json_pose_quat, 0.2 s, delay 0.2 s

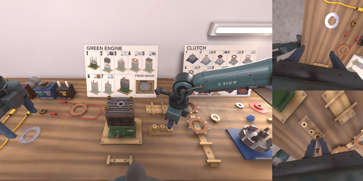R 424 -152 66, 1 0 -100, 88 -47 1, 20. L 346 361 185, 0 0 -100, 100 -1 0, 84. Base. Head 0 40. Camera 114 0 506, 77 0 -64, 0 -100 0
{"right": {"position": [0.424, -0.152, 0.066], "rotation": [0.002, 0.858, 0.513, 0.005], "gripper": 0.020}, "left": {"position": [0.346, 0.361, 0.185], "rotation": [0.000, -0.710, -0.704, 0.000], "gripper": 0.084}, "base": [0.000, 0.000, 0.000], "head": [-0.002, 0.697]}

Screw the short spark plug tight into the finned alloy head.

{"right": {"position": [0.425, -0.127, 0.128], "rotation": [0.003, 0.689, 0.725, 0.004], "gripper": 0.010}, "head": [-0.005, 0.696]}
